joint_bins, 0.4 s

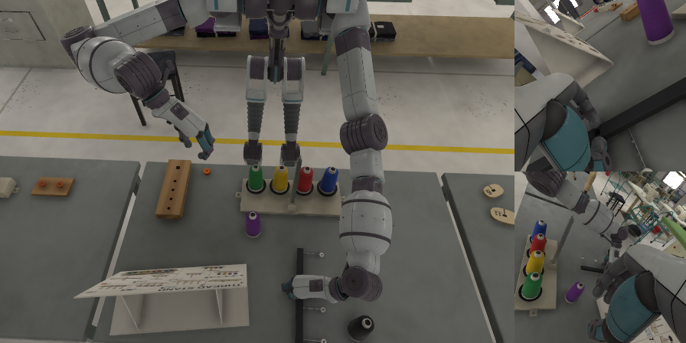R joints 79 67 -45 122 94 -72 -10, 585 -233 1123, -1 1 -100, 50 87 0, 36, tips 21 30 153, 34 86 155, 9 86 154. L joints 82 10 -46 25 91 -76 -94, 885 94 761, 0 -14 -99, 0 99 -14, 6, tips 24 -39 133, 26 -76 135, 9 -54 82. Torso joints 491. Base. Camera 1183 -31 1850, -58 -2 -81, -5 100 0

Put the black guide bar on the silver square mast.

128 128 128 128 128 128 128 77 128 128 128 128 128 128 128 128 128 126 132 128 139 127 129 136 0 128 128 128 128 128 128 128 126 125 128 128 128 128
